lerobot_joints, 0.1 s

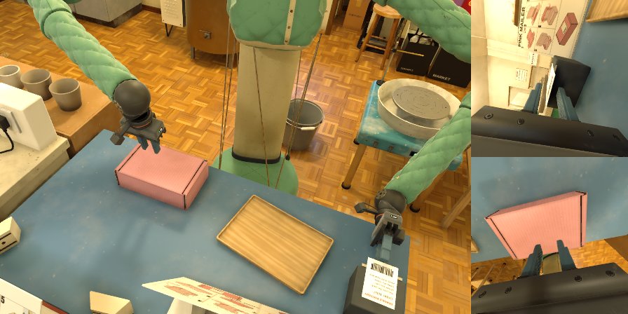R joints 75 62 -92 112 88 -84 65, 650 -328 159, -20 5 -98, -26 -97 0, 30. L joints 68 53 -112 92 -64 -48 57, 882 334 77, 96 -29 0, 0 0 -100, 30. Torso joints 795. Camera 1379 -35 888, -71 -4 -71, -11 99 5
{"right_j1.pos": 75.4, "right_j2.pos": 61.6, "right_j3.pos": -91.7, "right_j4.pos": 112.2, "right_j5.pos": 88.4, "right_j6.pos": -84.0, "right_j7.pos": 65.3, "right_grip.pos": 27, "left_j1.pos": 67.9, "left_j2.pos": 53.4, "left_j3.pos": -111.8, "left_j4.pos": 92.1, "left_j5.pos": -64.4, "left_j6.pos": -48.1, "left_j7.pos": 56.6, "left_grip.pos": 28, "t1.pos": 794.7}

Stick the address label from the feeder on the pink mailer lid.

{"right_j1.pos": 75.4, "right_j2.pos": 61.5, "right_j3.pos": -91.7, "right_j4.pos": 112.1, "right_j5.pos": 88.4, "right_j6.pos": -84.0, "right_j7.pos": 65.2, "right_grip.pos": 27, "left_j1.pos": 67.9, "left_j2.pos": 53.1, "left_j3.pos": -111.7, "left_j4.pos": 91.7, "left_j5.pos": -64.2, "left_j6.pos": -47.8, "left_j7.pos": 56.7, "left_grip.pos": 28, "t1.pos": 794.6}
